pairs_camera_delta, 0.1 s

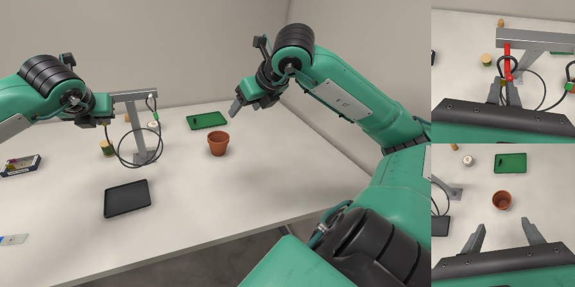R 79 -94 565, -30 36 88, 86 -30 41, 70. L -304 -63 562, -13 20 97, 99 -8 14, 12. Base. Head -42 37. Camera 501, 0 -80 -60

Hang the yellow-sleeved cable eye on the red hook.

R: position x=+0 y=+0 z=+0 | L: position x=-3 y=-1 z=+9 rotation rx=+1.8 ry=+0.0 rz=+0.4 grip=-12
